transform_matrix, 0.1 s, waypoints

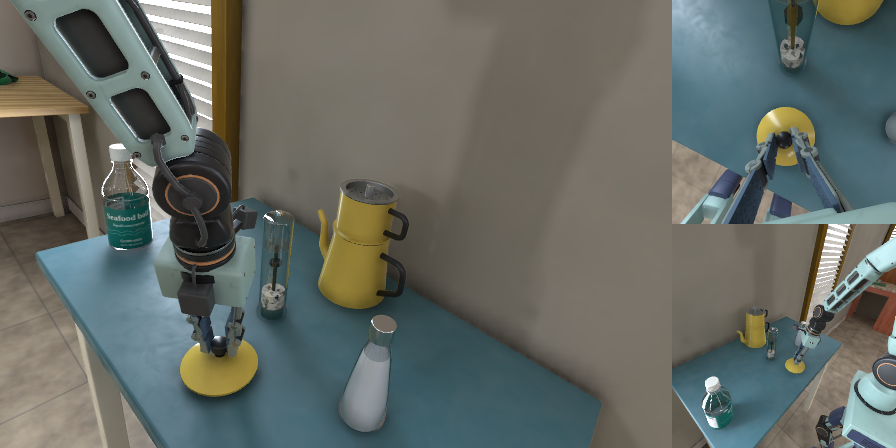R 378 -75 60, 21 12 -97, 49 -87 0, 24. Base. Camera 97 -380 468, 79 42 -45, 53 -84 14
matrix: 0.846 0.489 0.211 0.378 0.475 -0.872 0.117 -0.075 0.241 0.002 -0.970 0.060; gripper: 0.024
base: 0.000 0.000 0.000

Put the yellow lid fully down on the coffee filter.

matrix: 0.849 0.483 0.217 0.397 0.468 -0.876 0.117 -0.095 0.246 0.003 -0.969 0.126; gripper: 0.001
